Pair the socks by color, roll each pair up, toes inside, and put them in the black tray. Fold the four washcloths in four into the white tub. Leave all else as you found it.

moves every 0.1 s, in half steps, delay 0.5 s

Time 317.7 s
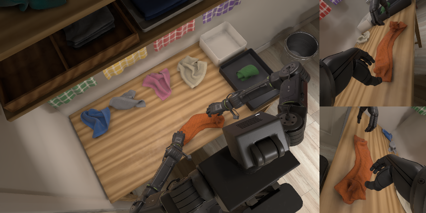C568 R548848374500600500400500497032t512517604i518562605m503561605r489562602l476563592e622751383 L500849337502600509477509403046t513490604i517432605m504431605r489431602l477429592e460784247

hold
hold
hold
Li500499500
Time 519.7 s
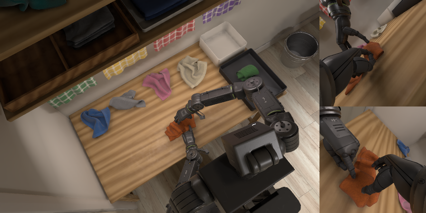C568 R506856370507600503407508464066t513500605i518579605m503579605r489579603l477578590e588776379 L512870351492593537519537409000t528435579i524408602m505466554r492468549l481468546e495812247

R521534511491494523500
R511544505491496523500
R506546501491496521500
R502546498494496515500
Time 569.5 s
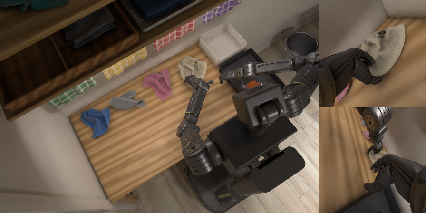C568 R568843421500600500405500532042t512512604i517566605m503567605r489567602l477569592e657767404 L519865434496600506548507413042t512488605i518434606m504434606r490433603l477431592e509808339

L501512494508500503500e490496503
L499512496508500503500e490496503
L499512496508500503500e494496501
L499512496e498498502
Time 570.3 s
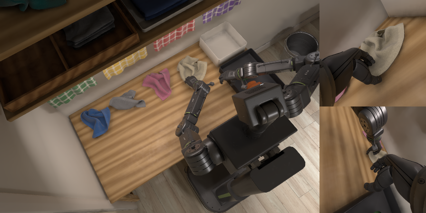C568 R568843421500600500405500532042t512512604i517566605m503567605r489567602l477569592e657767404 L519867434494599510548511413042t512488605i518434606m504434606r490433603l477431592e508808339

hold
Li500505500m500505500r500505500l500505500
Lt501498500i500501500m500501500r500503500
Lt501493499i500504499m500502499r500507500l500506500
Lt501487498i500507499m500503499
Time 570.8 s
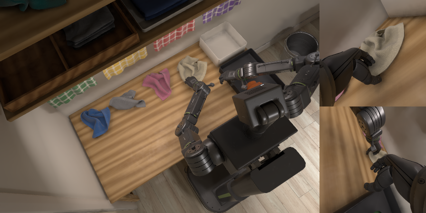C568 R568843421500600500405500532042t512512604i517566605m503567605r489567602l477569592e657767404 L519868433494599512548514413041t512488605i518434606m504434605r490433603l477431592e507808339

Lt502483497i500508498m500504499
Lt501486497i500507498m500504499r500503499l500503500
Lt500494499i500504499m500504500r500504500l500504500
Lt500501501i500501501r500504500l500504500
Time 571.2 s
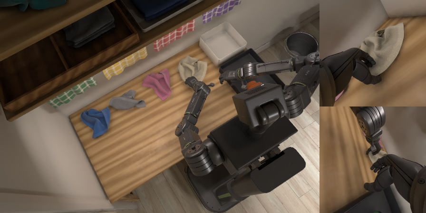C568 R568843421500600500405500532042t512512604i517566605m503567605r489567602l477569592e657767404 L520868433494599512548513413035t512487605i518439606m504438606r490438603l477437592e507808339

Lt500504502l500503500
Lt500501500i500501500m500502500r500503500l500503500
Lt500494499i500505499m500504500r500504500l500503500
Lt501490497i500507498m500505499
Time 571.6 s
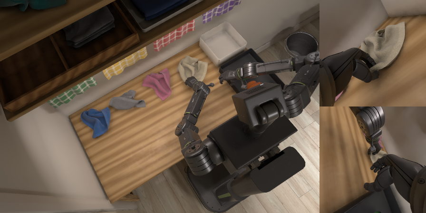C568 R568843421500600500405500532042t512512604i517566605m503567605r489567602l477569592e657767404 L519868434494599512548514413015t513472602i518446604m504442604r490444602l477443592e507808339

hold
Lt501493498i499505499m500504500r500503499l501502500
hold
Lt500493498i499506499
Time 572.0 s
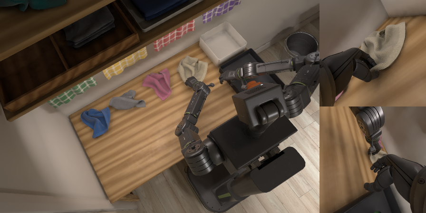C568 R568843421500600500405500532042t512512604i517566605m503567605r489567602l477569592e657767404 L519868433493599512548514413015t513474603i518447605m504444604r490448603l476447592e507808339

Lt501492497m500503499r500502500l500502500
Li500506498m500504499r500502500
Lt501491497i500506498r500503500
L499500494
R502500496 L499490488500502500500i500507498e484500498
R509500495 L500480480l500501500e469500492
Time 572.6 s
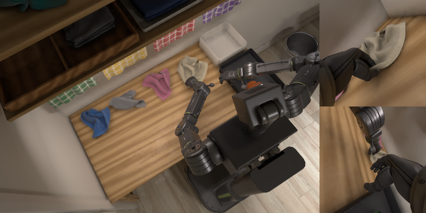C568 R568843421500600500405500532042t512512604i517566605m503567605r489567602l477569592e657767404 L519868434493599512548514413007t513469603i517451605m504449604r490452602l477451592e507808339

R515498494 L504470464498504500500e460506479
R521498495 L506466448496504500500t501490497m500503500r500501500e458512467
R523498495 L508470436496506498500
R525500493 L506474432i500507498m500504499r500502500l500501500
R525498495 L507480428496504498500i500508498
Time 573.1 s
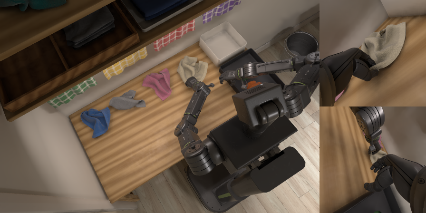C568 R568843421500600500405500532042t512512604i517566605m503567605r489567602l477569592e657767404 L519867433493599512547514413006t513469603i517451605m504450604r490454603l477452592e506808338

R525498495 L505484428496504500500t500489496l500501500
R525498495 L505488428496506500500i499508497m500504499l500501500
R523500495 L505492428496506500500i499508497r500501499
R521500495 L506494432l500501500
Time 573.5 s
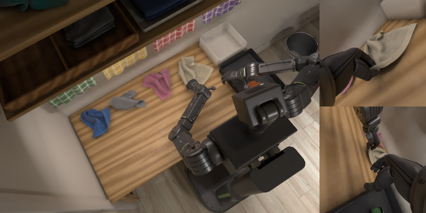C568 R572843421500600500405500532042t512512604i517566605m503567605r489567602l477569592e659765403 L521862424494599511545513412005t514469603i518451605m504450605r490454603l477453592e499810333

R519498494 L506496438496504498500r500501500
R517498494 L504498450r500501500
R513500496 L503498462
R506500497 L501498478500502500500t500488496i499509497m500504498
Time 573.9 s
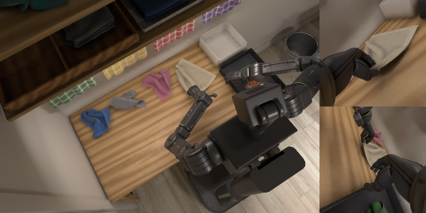C568 R576843421500600500405500532042t512512604i517566605m503567605r489567602l477569592e662763401 L522860414495599510543511410005t514469603i518452605m503451605r490456603l477454592e494813323

hold
L499498496
Lt501487496i500509497r500501500
Ll500501500
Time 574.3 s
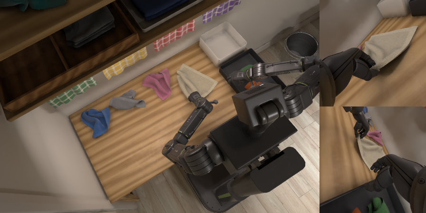C568 R580843420500600501405500532042t512512604i517566605m503567605r489567602l477569592e664761399 L523859402496600508541509409005t514469603i518452605m503451605r489457602l477455592e491815315

hold
Lm501505499r500501500
hold
L498500498
Lt500487495i500510497m500505498r500501499l500501500
hold
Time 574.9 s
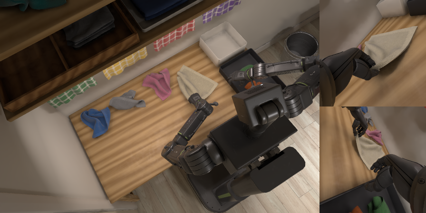C568 R580843420500600500405500532042t512512604i517566605m503567605r489567602l477569592e664760399 L523859400496600508540509409005t514469604i517451606m503452605r489457602l477456592e490815313

Lt500486495r500501500
L498498498i499510496r500501500
Lm500505498
R494502501500502500500
R481506506500506502500
R466512514500510502500
R451520520502514502500
R442526525504518502500
R438532525503520504500
R440534525503520504500
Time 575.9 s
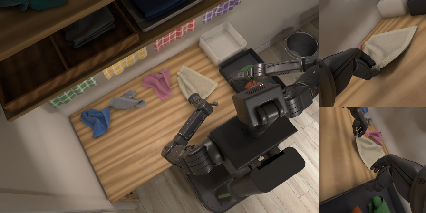C568 R580843420500600500405500532042t512512604i517566605m503567605r489567602l477569592e664760399 L523859400496600508540509409005t514470604i518452606m503452606r489458602l476457592e490815313

R442538525503520504500
R445542523503520504500
R447546524504520502500
R451550518502520502500
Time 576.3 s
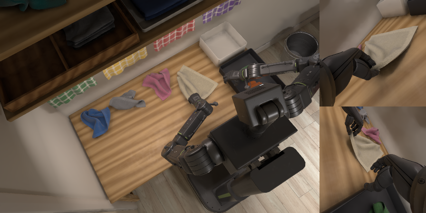C568 R573846424499600501408499539042t512512604i517566605m503567605r489567602l477569592e659767402 L523859400496600508540509409005t514470604i518452606m503452606r489458602l476457592e490815313

R458550515502518502500
R467546510502516502500e460544495
R477536507504512502500
R486528502504508502500
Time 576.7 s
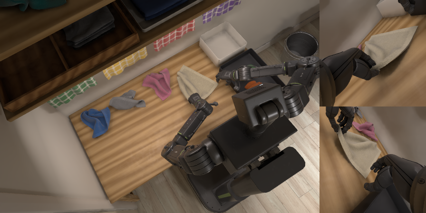C568 R562853428497600502413496550042t512512604i517566605m503567605r489567602l477569592e651778404 L523859400496600508540509409005t514470604i518452606m503452606r489458602l476457592e490815313

R494520501
R498514500
R498512498
R498512498
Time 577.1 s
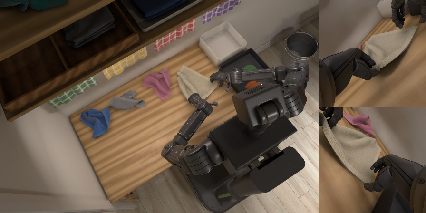C568 R555862432495600503419495559042t512512604i517566605m503567605r489567602l477569592e642787404 L523859400496600508540509409005t514470604i518452606m503452606r489458602l476457592e490815313

R500512498
R500508498
hold
hold
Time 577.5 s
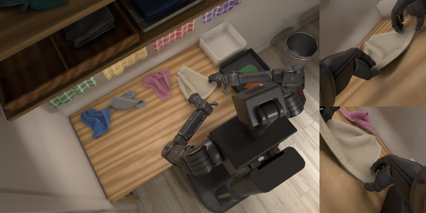C568 R553866432494600504422493562042t512512604i517566605m503567605r489567602l477569592e640791403 L523859400496600508540509409005t514470604i518452606m503452606r489458602l476457592e490815313

Rt501505500i500495500m500495500r500495500l500496500
hold
Ri500495500m500495500r500495500l500496500
Rt501505500m500499500r500495500l500495500
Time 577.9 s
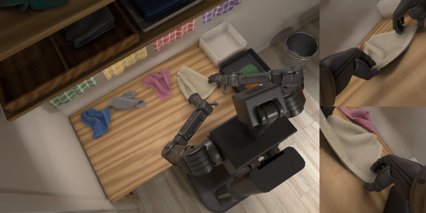C568 R553868432494600504422493562042t512512604i517567605m503567605r489567602l477569592e639792402 L523859400496600508540509409005t514470604i518452606m503452606r489458602l476457592e490815313

Rt501518497i500491498m500496499r500495500l500494500
Rt503529491i500485496m500492498r500496500l500495500
Rt503530488i500483495m501490497r500496500l500496500
R500500496t502520491i500487496m501491498r500495500l500495500
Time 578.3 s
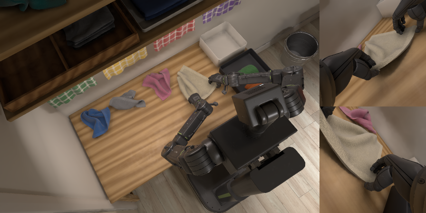C568 R553868432495600504422493562036t512514604i517563605m503563605r489563602l477565592e639792402 L523859400496600508540509409005t514470604i518452606m503452606r489458602l476457592e490815313

Ri499488497m500493499r500494500l500495500
Rt501515493i499486496r500495500l501495500
Rt502516492i499485495m500494499r500495500l501495500
Rt502518491i500484494m500494498r500496500l500496500
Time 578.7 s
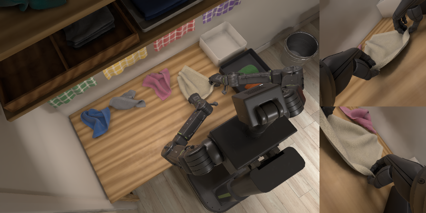C568 R553869432494600504422493562006t514536600i517552603m503556604r489558602l476559592e639792402 L523859400496600508540509409005t514470604i518452606m503452606r489458602l476457592e490815313

Ri500483494m500493498r500497500l500496500
Rt502519490r500498500
Ri499482494m501493498r500498500
Rt502520489i498482493m501493498r500498500l500498500
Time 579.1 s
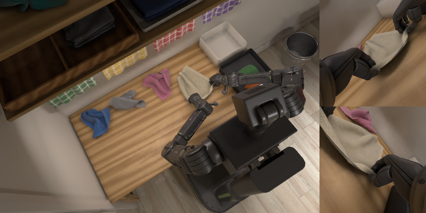C568 R553869432494600505422493562001t514537600i517552604m503551603r489551602l477553592e639792402 L523859400496600508540509409005t514470604i518452606m503452606r489458602l476457592e490815313

R500490496500502500500t502521489m500492498r500498500 L499494496
R501472490i498481492m500492497r500498500l500498500 L495484493500502500500
R503454488500504500500t503522488r500498500 L491476491500504500500
R506444487i500480492r500498500l500498500 L489472489
R506442485500504500500 L491470489500504500500
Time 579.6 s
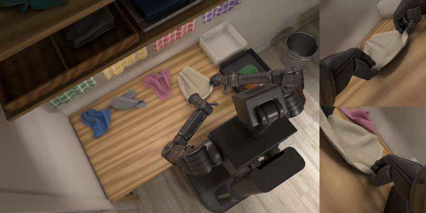C568 R553868432494600505422493562000t515537601i519551605m504549604r489547602l477548592e639792402 L523859400496600508540509409005t514470604i518452606m503452606r489458602l476457592e490815313

R504442484m500492497 L491470489500504500500
R504454486t504523488 L491476491
R503472492500502500500t504523487r500499500 L495486493
R501488494i503479491m501491496l500499500
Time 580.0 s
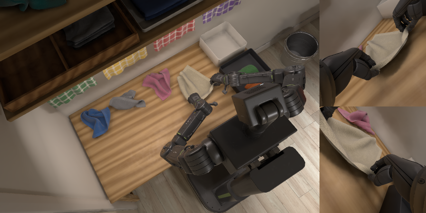C568 R553864431494600505423493563000t515537601i519551605m503548604r489544602l477546592e641791402 L522856400496600508539509408005t514470604i518452606m503452606r489458602l476457592e488815312

Rt504523487r500499500 L498498498
Ri502478491
hold
Rr500499500
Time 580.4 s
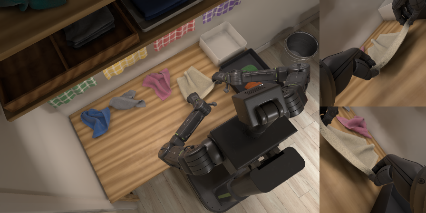C568 R554855429494600505424493564000t513538601i514551606m502548605r489543602l477545592e645787403 L521852398496600508537509408004t514470604i518452606m503452606r489458602l476457592e486814311

Rt501524486m502491496l500499500
R500500498
hold
hold
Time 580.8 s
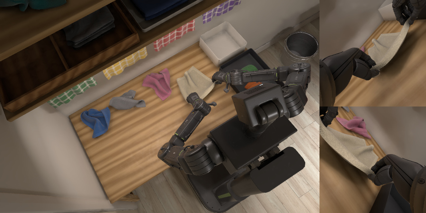C568 R554854429494600505424493565000t514538602i517551606m502547605r489542602l477544592e645786403 L521851398496600508537509408004t514470604i518452606m503452606r489458602l476457592e485814311

hold
R500498498 L500498498e484488514
Le455464539
L500498498e434440560
Le428422574
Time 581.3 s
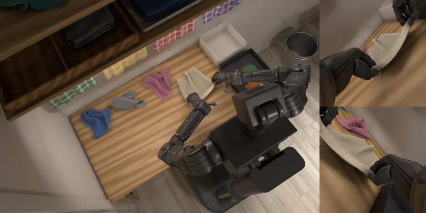C568 R554854429494600505424493565000t517537602i520550606m504546605r489541602l476543592e645786403 L521851398496600508537509408004t514470604i518452606m503452606r489458602l476457592e485814311

Le436412581
Le447406584
Le461400586
Le475396588
Le489392589
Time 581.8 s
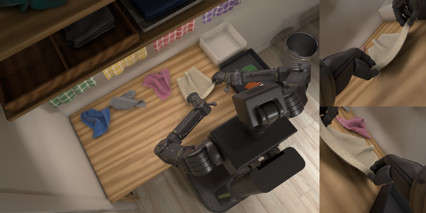C568 R554854429494600505424493565000t517537602i520550606m504546605r489541602l476543592e645786403 L521851398496600509537510408004t514470604i518452606m503452606r489458602l476457592e479809316

Le503388589
L498498498e519388587
R500488498 L496490500498500500500e522402569
R500474498 L494476501e511430540
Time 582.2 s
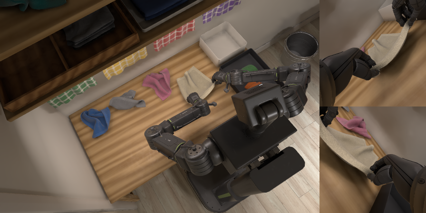C568 R554854429494600505424493565000t517537602i520550606m504546605r489541602l476543592e645786403 L521851398496600509537510408004t514470604i518452606m503452606r489458602l476457592e470794330

R499454496500502498500 L492458501e494446515
R495436491498504498500 L488442501496502500500
R492426487 L484434498e478438499
R492422487498504500500 L482430496496502500500e480436498
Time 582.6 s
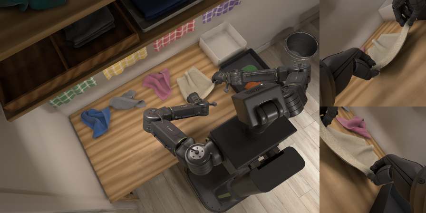C568 R554854429494600505424493565000t517537602i520550606m504546605r489541602l476543592e645786403 L521851398496600509537510408004t514470604i518452606m503452606r489458602l476457592e469775346

R492424485e500472516 L483432494e477436491
R490426483498504498500 L481432492498502498500e476444485
R488428480500504498500 L479434489498502498500e470446478
R487430478500504498500 L477434487e472448478
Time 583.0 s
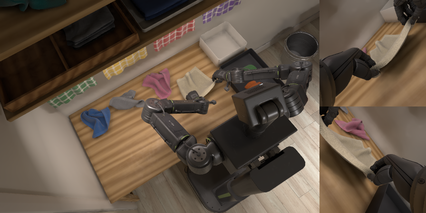C568 R554849429495600505424493565000t517537602i520550606m504546605r489541602l476543592e646784404 L520847399497600508537509408004t514470604i518452606m503452606r489458602l476457592e469764350

R485434476500504498500 L476436483496502500500
R483436472498504500500 L474438481
R480438467498504500500 L473440476
R476440463 L469442472
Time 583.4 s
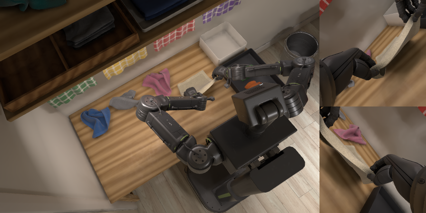C568 R553834427496600504426494567000t517537602i520550606m504546605r489541602l476543592e647779406 L516834398497600506536507407004t514470604i518452606m503452606r489458602l476457592e465753349

R473442458498504498500e458496527 L466444466e468454452
R469444454e449478538 L463446459498502500500e466452445
R466448449e441442551 L463448457
R466452451500504500500e436408559 L465454457
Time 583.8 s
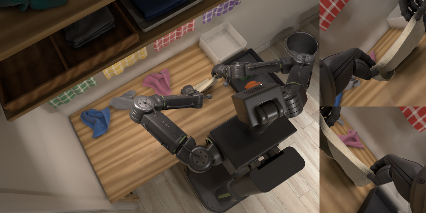C568 R550823423496600504428495569000t517537602i520550606m504546605r489541602l476543592e645777409 L513823396498600505535505406004t514470604i518453606m503452606r489458602l476457592e460744344

R473462456e437398551 L470462462
R480472465e449408538 L476470469
R489480478498502498500e465434524 L484480480
L493490489
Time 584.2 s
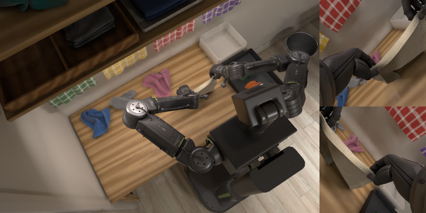C568 R546813416497600503429496571000t517537602i520550606m504546605r489541602l476543592e639776413 L507813391498600505535505406004t514470604i518453606m503452606r489458602l476457592e455736336

L499496496498500500500
hold
L502498498
hold
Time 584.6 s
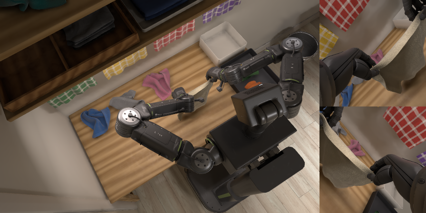C568 R541806409497600503431496572000t517537602i520550606m504546605r489541602l476543592e628761422 L502806385498600504534504406004t514470604i518453606m503452606r489458602l476457592e450730326

hold
hold
hold
hold
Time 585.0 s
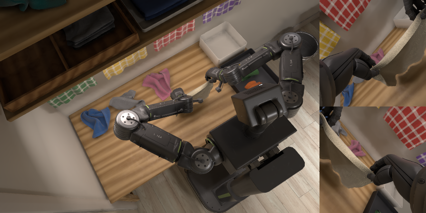C568 R540805407498600502431497572000t517537602i520550606m504546605r489541602l476543592e626756423 L500804383499600503534504406004t514470604i518453606m503452606r489458602l476457592e449730324

hold
hold
hold
hold
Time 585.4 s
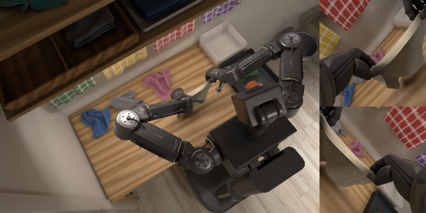C568 R540804407498600502431497572000t517537602i520550606m504546605r489541602l476543592e626756423 L500804383499600503534503406004t514470604i518453606m503452606r489458602l476457592e450729324

hold
hold
hold
hold
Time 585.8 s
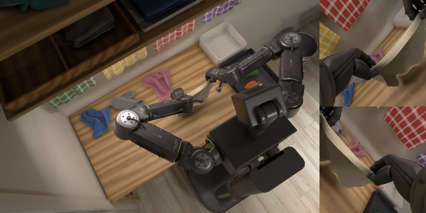C568 R540804407498600502431497572000t517537602i520550606m504546605r489541602l476543592e626756423 L500804383499600503534503406004t514470604i518453606m503452606r489458602l476457592e450729324

hold
hold
hold
hold
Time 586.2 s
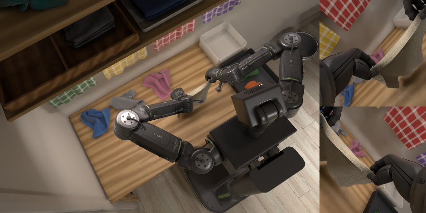C568 R540804407498600502431497572000t517537602i520550606m504546605r489541602l476543592e626756423 L500804383499600503534503406004t514470604i518453606m503452606r489458602l476457592e450729324

hold
hold
hold
hold
